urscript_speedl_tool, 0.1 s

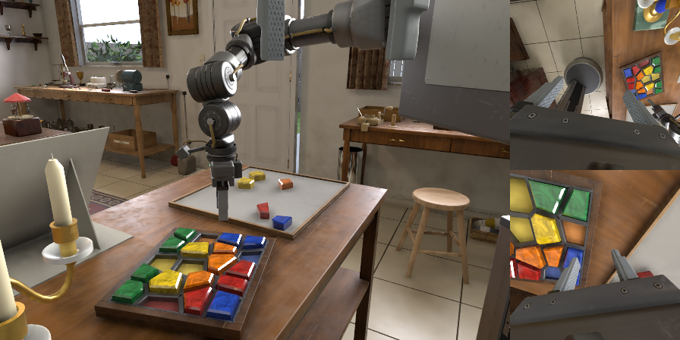R -77 326 762, -1 100 0, -16 0 99, 59. L 54 -12 285, 0 100 0, -64 0 77, 110. Base. Camera 406, 0 29 96, 100 0 0

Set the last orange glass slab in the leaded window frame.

speedl(in_tool([-0.162, 0.211, -0.001, 0.01, 0.01, -0.30]), a=5) # right
rq_move(118) # right
speedl(in_tool([0.000, 0.000, 0.000, 0.00, 0.00, 0.00]), a=5) # left
rq_move(0) # left
set_base([0.000, 0.000, 0.00])
